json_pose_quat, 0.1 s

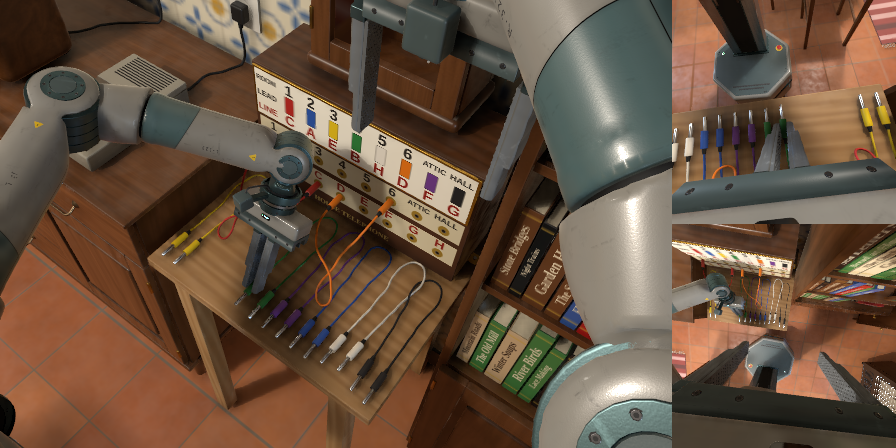R 530 -60 549, 0 0 -100, 6 -100 0, 128. L 527 218 27, -45 -2 -89, -6 100 1, 11. Base. Camera 183 -230 917, 48 37 -79, 64 -77 3
{"right": {"position": [0.530, -0.060, 0.549], "rotation": [0.002, 1.000, 0.028, -0.001], "gripper": 0.128}, "left": {"position": [0.527, 0.218, 0.027], "rotation": [0.230, 0.031, -0.973, 0.002], "gripper": 0.011}, "base": [0.000, 0.000, 0.000]}

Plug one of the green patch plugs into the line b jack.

{"left": {"position": [0.529, 0.222, 0.074], "rotation": [0.185, 0.175, -0.967, -0.024], "gripper": 0.000}}
